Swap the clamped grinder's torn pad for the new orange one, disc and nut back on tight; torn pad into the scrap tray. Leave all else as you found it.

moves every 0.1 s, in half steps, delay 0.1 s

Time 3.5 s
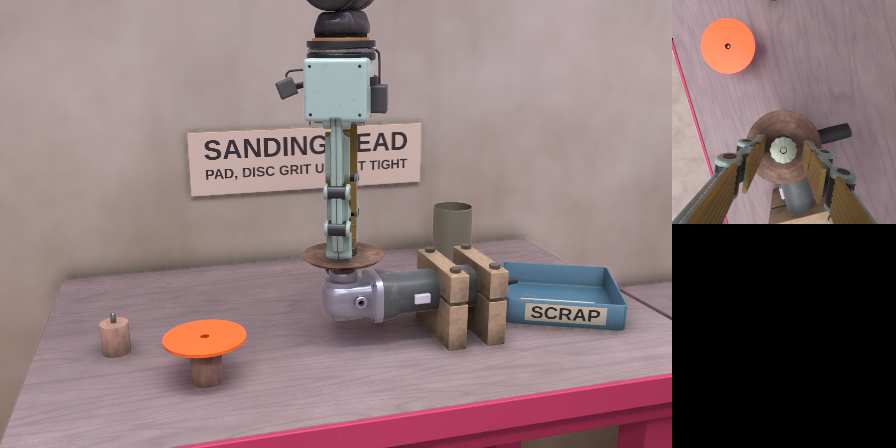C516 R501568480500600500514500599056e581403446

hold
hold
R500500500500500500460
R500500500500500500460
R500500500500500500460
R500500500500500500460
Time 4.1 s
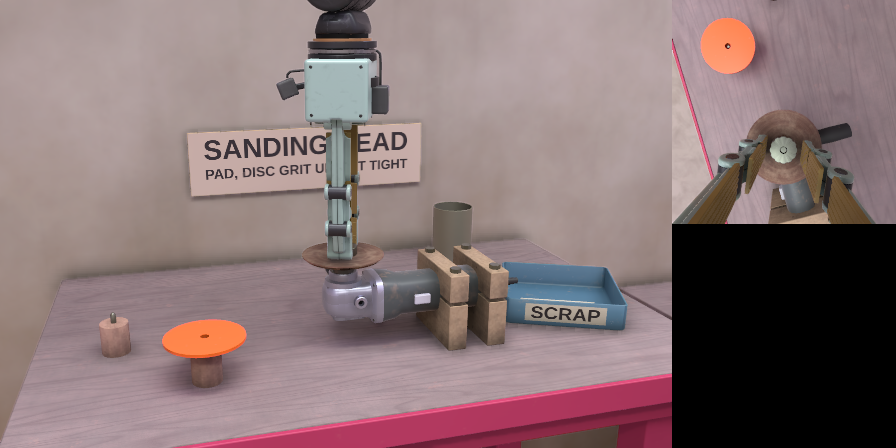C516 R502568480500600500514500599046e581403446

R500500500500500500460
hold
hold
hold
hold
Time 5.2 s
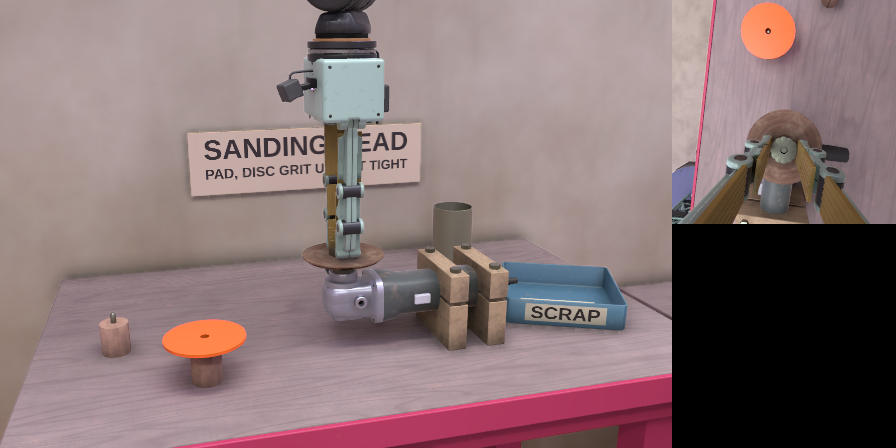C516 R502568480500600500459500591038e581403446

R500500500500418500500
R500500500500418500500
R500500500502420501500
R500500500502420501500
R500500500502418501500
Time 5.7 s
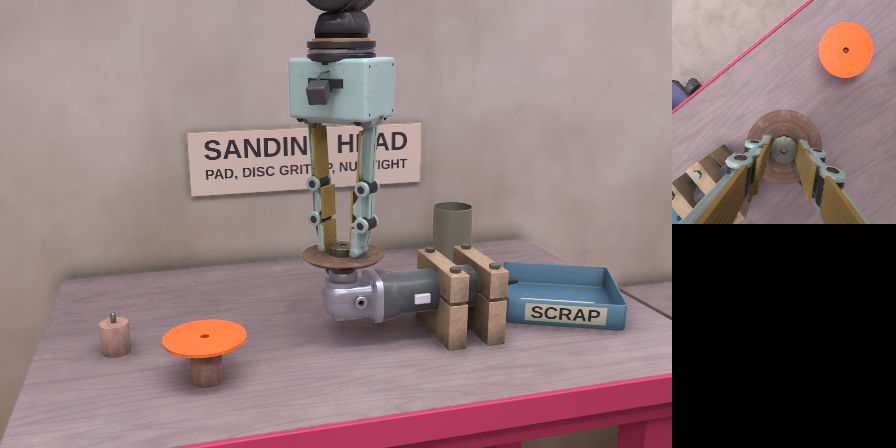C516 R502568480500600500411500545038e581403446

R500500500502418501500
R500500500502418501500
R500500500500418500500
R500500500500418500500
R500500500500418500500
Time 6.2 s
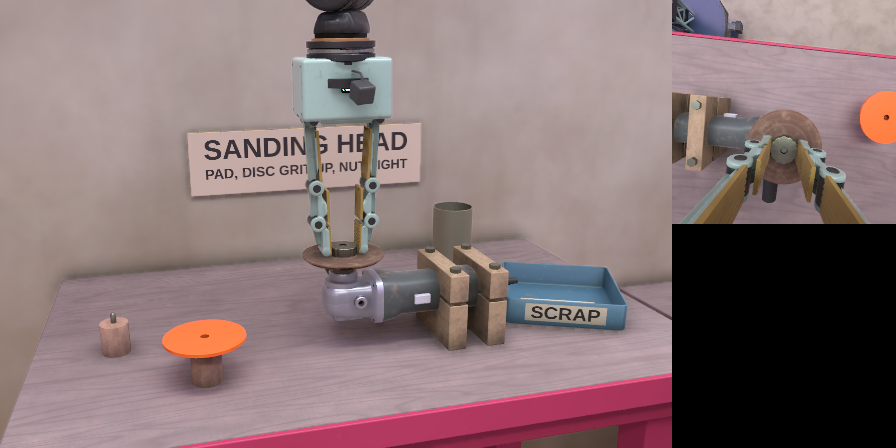C516 R502568480500600500407500463038e581403446

R500500500500418500500
R500500500500418500500
R500500500499418502500
R500500500499420502500
R500500500499418502500
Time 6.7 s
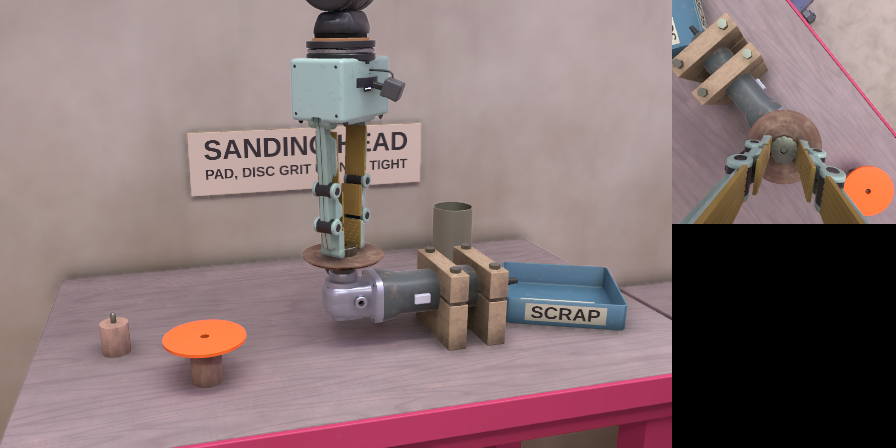C516 R502568480500600500452500412038e581403446

R500500500499418502500
R500500500499418502500
R500500500499418502500
R500500500500418500500
R500500500500418500500
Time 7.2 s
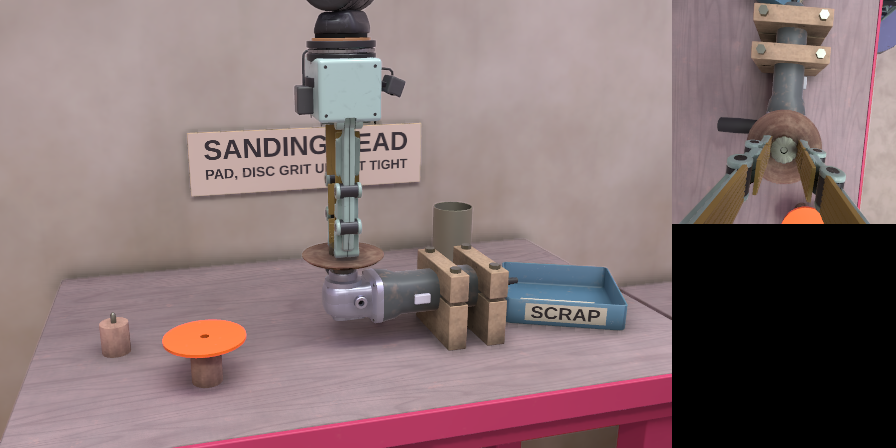C516 R502568480500600500534500406038e581403446

R500500500500420500500
R500500500500420500500
R500500500500418500500
R500500500500418500500
R500500500500418500500
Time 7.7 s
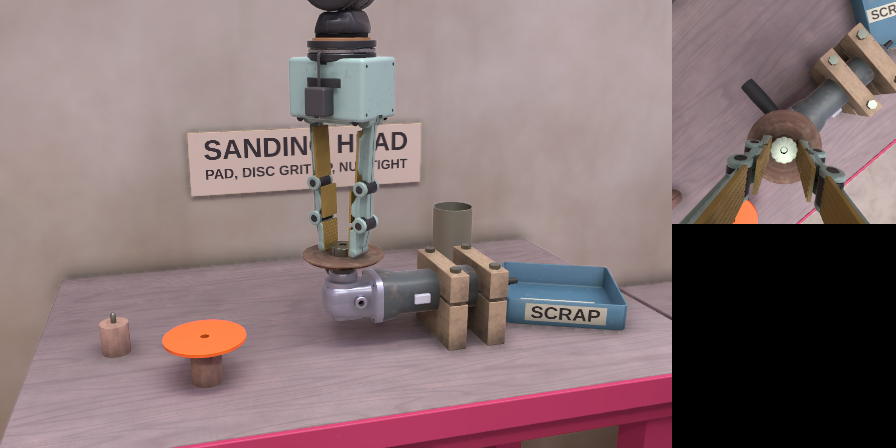C516 R502568480500600500590500456038e581403446

R500500500500418500500
R500500500500418500500
R500500500500418500500
R500500500500418500500
R500500500500418500500
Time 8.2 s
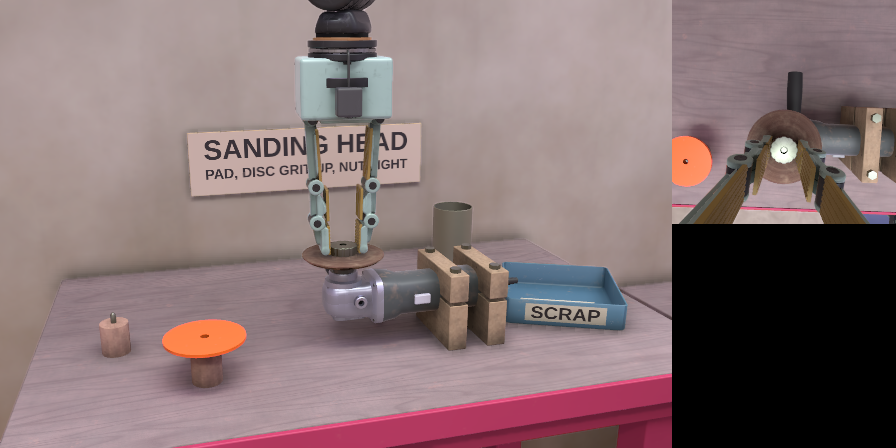C516 R502568480500600500597500523038e581402446

R500500500500418500500
R500500500500418500500
R500500500500428500500
R500500500500460500500
hold
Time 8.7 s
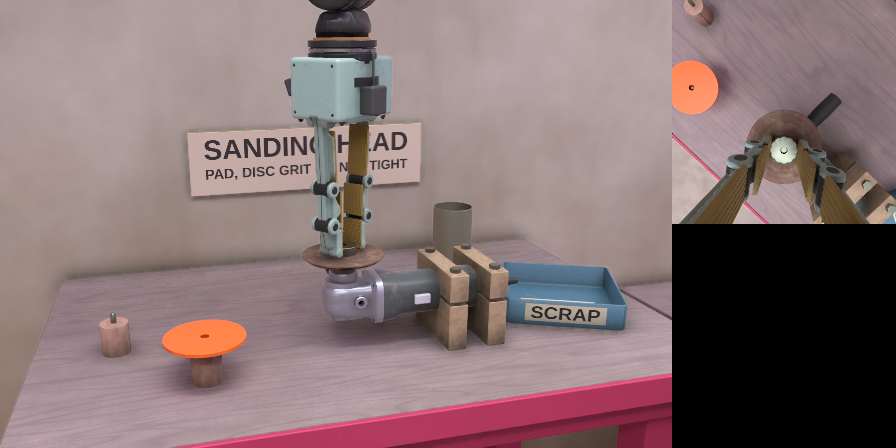C516 R502568480500600500558500581038e581403446

hold
R500500500500500500510
hold
hold
hold
R500500500500502500500
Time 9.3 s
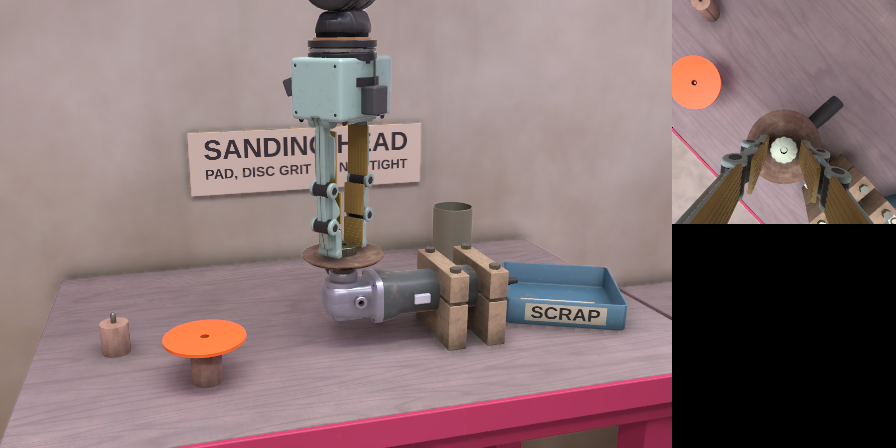C516 R502568480500600500558500582048e581403446

R500500500500524500500
R500500500500556500500
R500500500500578500500
R500500500500582500500
R500500500500582500500
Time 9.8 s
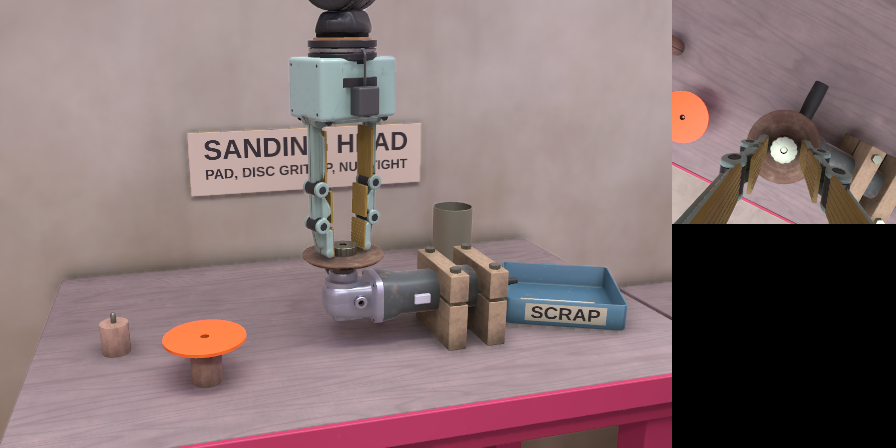C516 R502568480500600500590500543049e581402446

R500500500500582500500
R500500500500582500500
R500500500500582500500
R500500500500582500500
R500500500500580500500
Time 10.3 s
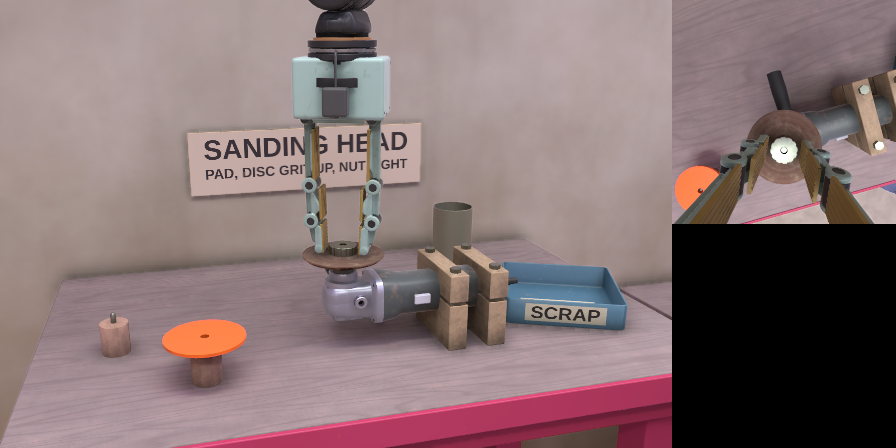C516 R502568480500600500595500468049e581402446

R500500500500580500500
R500500500498582499500
R500500500498582499500
R500500500500582500500
R498500499500582500500
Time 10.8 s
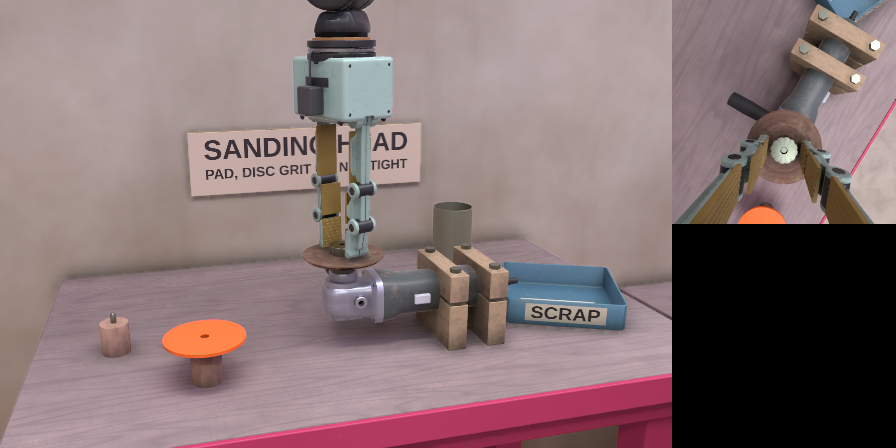C516 R502568480500600500546500411048e581403446

R500500500500582500500
R500500500500580500500
R500500500500580500500
R500500500500582500500
R500500500500582500500
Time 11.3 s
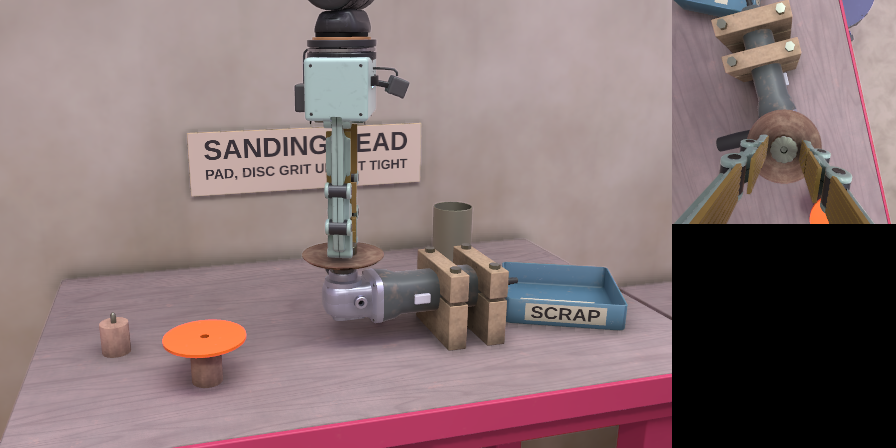C516 R501568480500600500472500404049e581403446

R500498500500582500500
R500500500500582500500
R500502500500580500500
R500500500500580500500
R500500500500582500500
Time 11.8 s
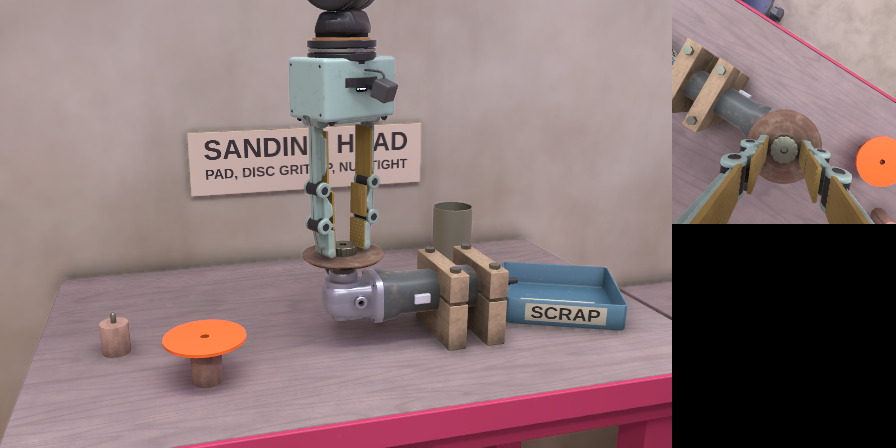C516 R501568480500600500413500450049e581403446

R500500500500582500500
R500500500500582500500
R500500500500582500500
R500500500500582500500
R500500500500574500500
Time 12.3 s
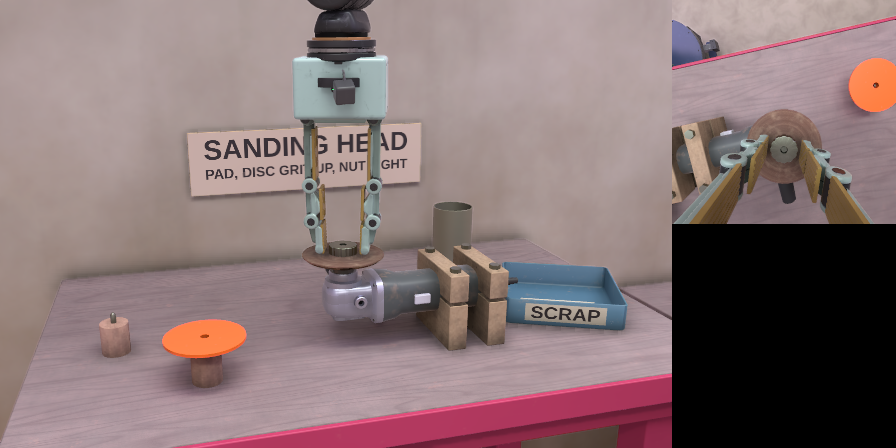C516 R502568480500600500402500517048e581403446

R500500500500546500500
hold
R500500500500502500500
R500500500500500500489
hold
hold
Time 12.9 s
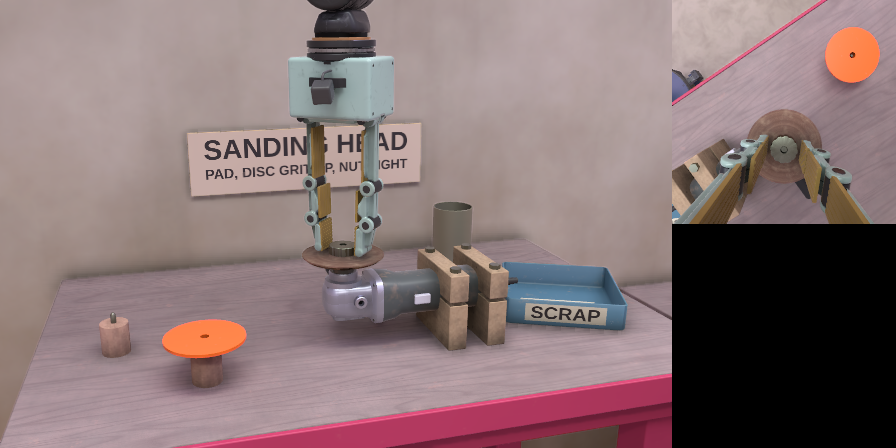C516 R502568480500600500411500545048e581403446

hold
hold
R500500500499500502497
hold
hold
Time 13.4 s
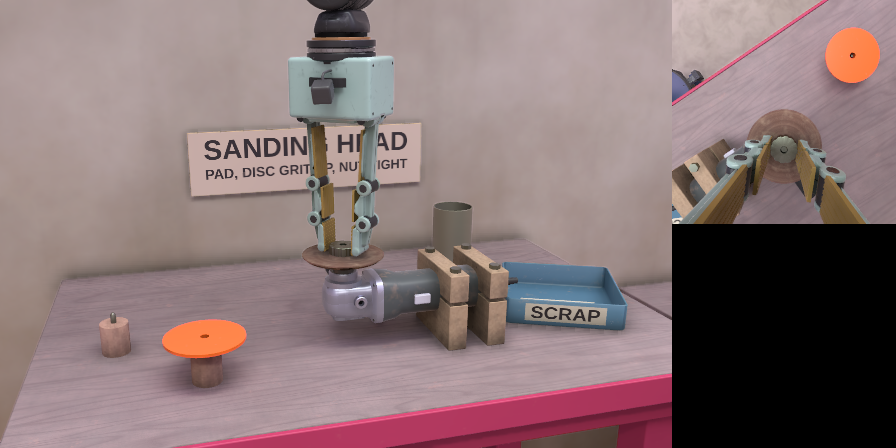C516 R502568480500600500410500544038e581403446

R500500500502494501500
R500500500502466501500
R500500500500436500500
R500500500500420500500
R500500500500418500500
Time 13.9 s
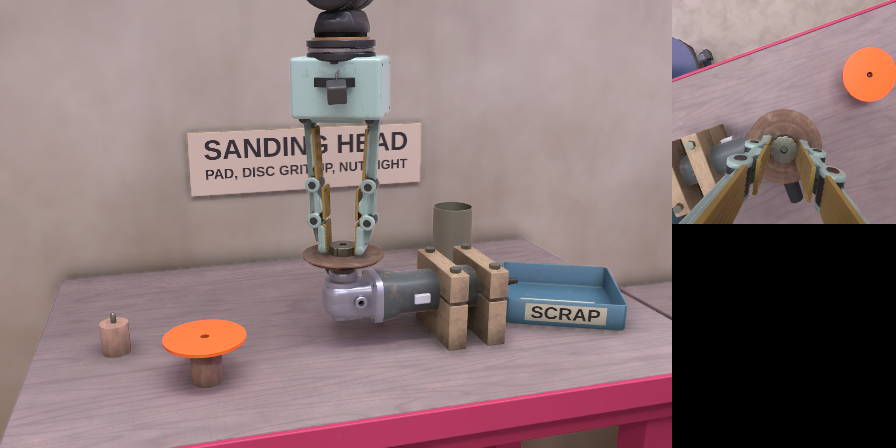C516 R502568480500600500400500506038e581403446

R500500500500418500500
R500500500500418500500
R500500500500418500500
R500500500500418500500
R500500500500418500500
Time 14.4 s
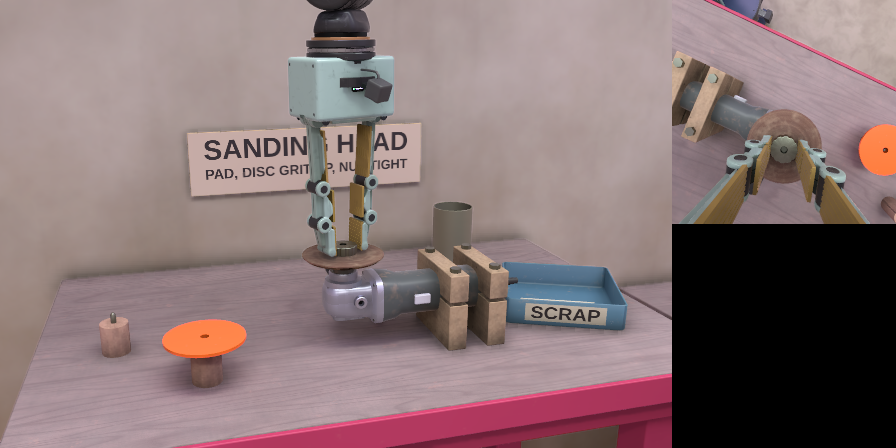C516 R501568480500600500419500441038e581403446

R500500500500418500500
R500500500500418500500
R500500500500418500500
R500500500500420500500
R500500500500418500500
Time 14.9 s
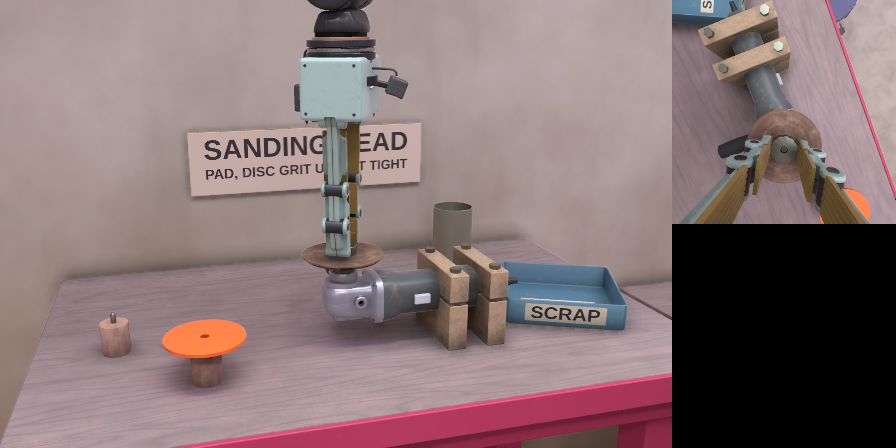C516 R501568480500600500483500401038e581403446

R500500500500418500500
R500500500500418500500
R500500500500418500500
R500500500500418500500
R500500500500420500500
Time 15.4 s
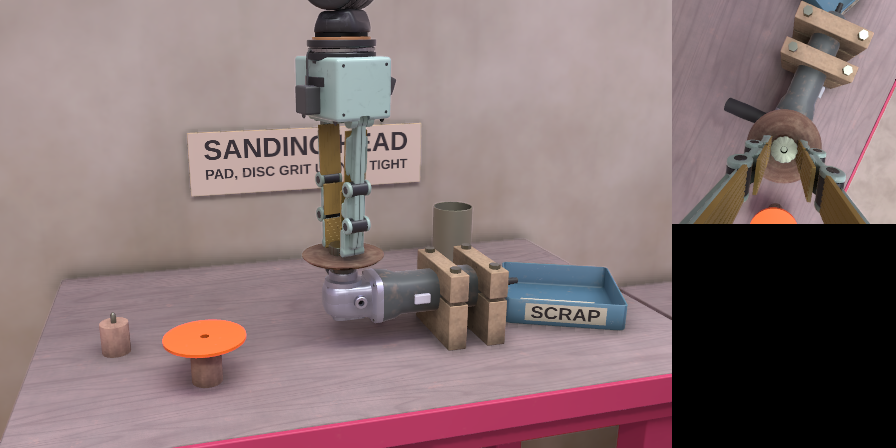C516 R501568480500600500562500422038e581402446

R500500500500420500500
R500500500500418500500
R500500500500418500500
R500500500500418500500
R499500502500418500500
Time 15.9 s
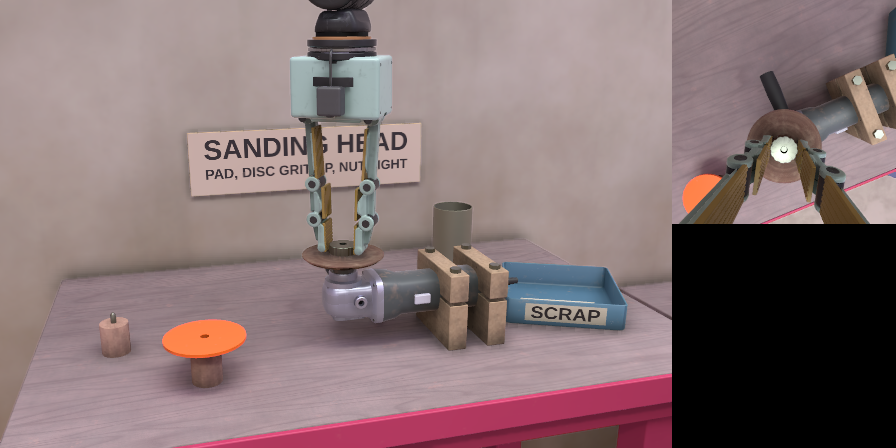C516 R502568480500600500598500479038e581402446

R499500502500418500500
R499500502500418500500
R500500500500418500500
R500500500500418500500
R500500500500418500500
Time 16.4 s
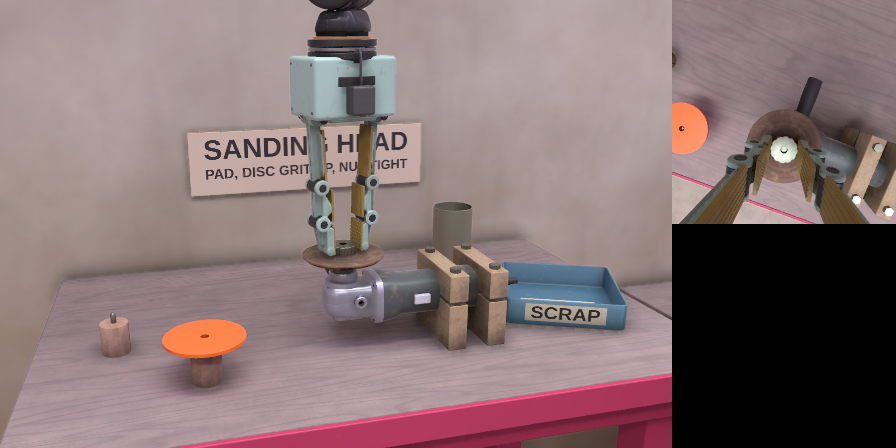C516 R502568480500600500581500559038e581402446

R499500502500432500500
R499500502500464500500
R499500502500490500500
hold
hold
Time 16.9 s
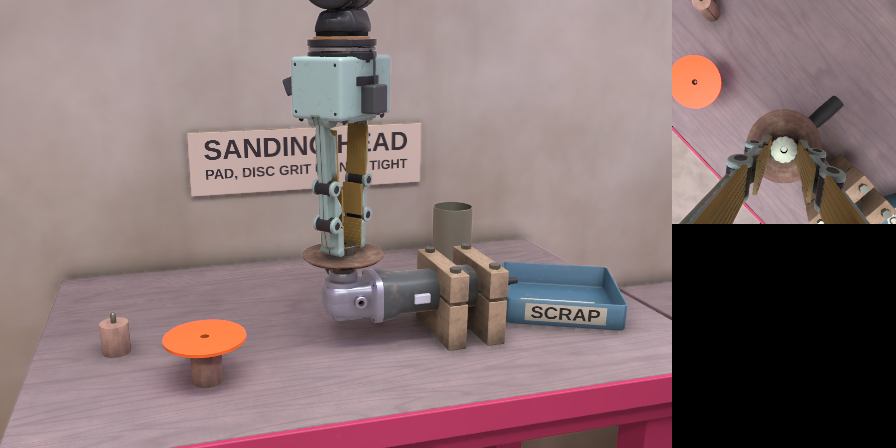C516 R502568480500600500558500581038e581402446

R500500500500502500510
hold
hold
hold
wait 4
R500500500500512500500
